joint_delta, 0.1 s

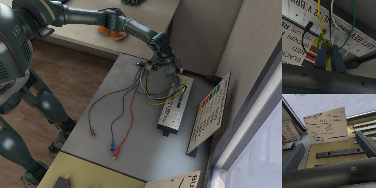R joints 8 65 58 116 -86 90 3, 369 -453 433, 89 30 -34, 28 -95 -9, 110. L joints 60 51 -51 81 -123 75 -132, 618 373 115, 48 3 -88, -38 91 -18, 11. Torso joints 342. Base. Camera 806 -364 919, -28 58 -77, 87 48 4

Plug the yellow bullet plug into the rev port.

L460555488529453393421489 B500500500
